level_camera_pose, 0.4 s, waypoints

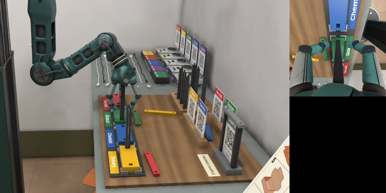R -57 533 1275, 0 100 0, -93 0 37, 51, tips 0 -34 152, 29 17 152, -29 17 153. Base. Camera 633, 2 36 93, 100 -5 0
R486633569500600500407500537051t500500500i500500500m500500500 B500500500

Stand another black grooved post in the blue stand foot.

R499622566500600500408500540040t500506500i495497500m505497500
